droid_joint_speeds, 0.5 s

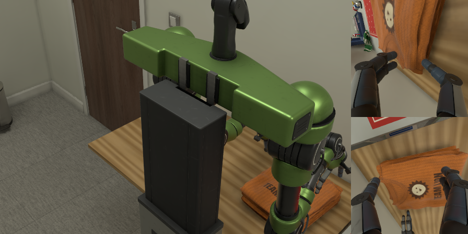R joints -11 2 117 -13 -81 -161, 516 -158 972, 0 1 -100, -99 17 0, 126, tips 0 -72 145, 12 71 147, -12 71 147. L joints 1 23 70 8 -94 -93, 602 112 887, -4 -74 -67, 4 67 -74, 50, tips 0 34 145, 12 -33 146, -12 -33 146. Torso joints 695. Base. Camera -716 -625 2109, 56 60 -58, 73 -68 0

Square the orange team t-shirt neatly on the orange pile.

[0.00, 0.00, 0.00, 0.00, 0.00, 0.00, 0.00, 0.000, 0.000, 0.000, 0.000, 0.000, 0.000, 0.000, 0.000, 0.000, -0.07, -0.04, 0.01, 0.00, 0.04, 0.06, 0.60, 0.000, 0.000, 0.000, 0.000, 0.000, 0.000, 0.000, 0.000, 0.000, 0.000, 0.000, 0.000, 0.000]
